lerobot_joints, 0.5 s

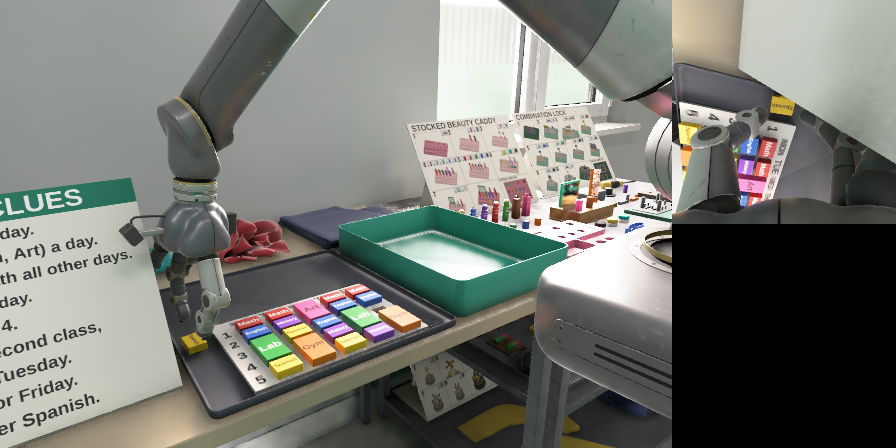R joints -49 43 -19 91 12 53 -5, 558 386 61, 2 13 -99, 99 14 4, 43, tips 0 -34 176, 30 124 157, 0 32 178, -30 124 157. Torso joints 721. Base. Camera -83 562 387, 79 -54 -29, -57 -82 -3
{"j1.pos": -48.6, "j2.pos": 42.9, "j3.pos": -18.5, "j4.pos": 90.7, "j5.pos": 11.7, "j6.pos": 53.1, "j7.pos": -4.5, "grip.pos": 28, "thumb_x.pos": 0.0, "thumb_y.pos": -34.0, "thumb_z.pos": 175.9, "index_x.pos": 30.3, "index_y.pos": 124.2, "index_z.pos": 156.9, "middle_x.pos": 0.0, "middle_y.pos": 32.2, "middle_z.pos": 178.4, "ring_x.pos": -30.3, "ring_y.pos": 124.3, "ring_z.pos": 157.1, "t1.pos": 721.2, "forward.pos": 0.0, "left.pos": 0.0, "turn_left.pos": 0.0}

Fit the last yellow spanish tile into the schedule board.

{"j1.pos": -47.9, "j2.pos": 44.6, "j3.pos": -17.6, "j4.pos": 91.3, "j5.pos": 13.4, "j6.pos": 50.2, "j7.pos": -4.4, "grip.pos": 28, "thumb_x.pos": 0.0, "thumb_y.pos": -34.5, "thumb_z.pos": 175.8, "index_x.pos": 30.3, "index_y.pos": 124.0, "index_z.pos": 157.0, "middle_x.pos": 0.0, "middle_y.pos": 31.9, "middle_z.pos": 178.4, "ring_x.pos": -30.3, "ring_y.pos": 124.4, "ring_z.pos": 157.1, "t1.pos": 721.2, "forward.pos": -0.1, "left.pos": 0.0, "turn_left.pos": 0.0}
